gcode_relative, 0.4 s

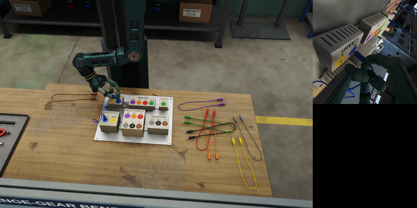R 137 -147 923, 75 55 -37, 27 25 93, 17, tips 0 30 105, 9 5 148, -9 5 148. Base. Camera 969 -312 1866, -58 27 -77, 42 91 0

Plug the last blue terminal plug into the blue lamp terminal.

G91 G1 X0.0 Y0.0 Z0.0 A0.0 B0.0 C0.0 S31.7
M100 (thumb) 0.0 0.1 1.9
M100 (index) 3.7 1.9 3.5
M100 (middle) -4.7 2.8 3.5
